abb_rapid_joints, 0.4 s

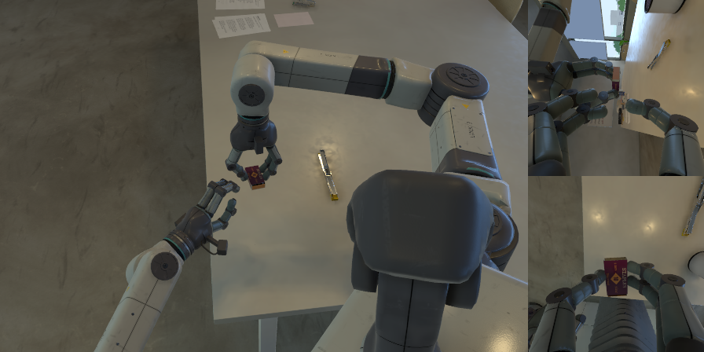R joints 95 71 -78 106 -91 96 -19, 500 -330 206, 1 0 -100, -58 -81 0, 26, tips 0 -22 145, 12 22 147, -12 22 146. L joints 59 15 -69 100 107 -21 -54, 500 -264 197, 0 -100 0, 0 0 -100, 28, tips 0 21 129, 12 -31 132, -12 -18 130. Torso joints 200. Camera 90 169 905, 41 -53 -74, -79 -61 1
T_ROB_R: MoveAbsJ [94.6,70.7,-77.9,106.2,-90.5,96.5,-19.2], vmax, fine, tool0;
T_ROB_R: g_MoveTo 26.4;
T_ROB_R: Set_thumb [0.0,-21.7,145.1];
T_ROB_R: Set_index [11.5,21.7,146.6];
T_ROB_R: Set_middle [-11.5,21.8,146.5];
T_ROB_L: MoveAbsJ [58.6,14.9,-69.2,99.9,107.1,-20.9,-54.5], vmax, fine, tool0;
T_ROB_L: g_MoveTo 28.2;
T_ROB_L: Set_thumb [0.0,21.0,129.3];
T_ROB_L: Set_index [11.5,-30.7,132.1];
T_ROB_L: Set_middle [-11.5,-18.0,130.5];
Set_torso [199.9];

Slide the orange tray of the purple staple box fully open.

T_ROB_R: MoveAbsJ [95.5,70.7,-79.0,106.0,-90.2,96.5,22.7], vmax, fine, tool0;
T_ROB_R: g_MoveTo 11.6;
T_ROB_R: Set_thumb [0.0,-15.1,143.1];
T_ROB_R: Set_index [11.5,16.7,145.3];
T_ROB_R: Set_middle [-11.5,16.8,145.3];
T_ROB_L: MoveAbsJ [59.1,13.1,-69.9,98.3,106.2,-20.3,-53.9], vmax, fine, tool0;
T_ROB_L: g_MoveTo 20.4;
T_ROB_L: Set_thumb [0.0,16.9,126.9];
T_ROB_L: Set_index [11.5,-22.5,128.5];
T_ROB_L: Set_middle [-11.5,-13.5,128.5];
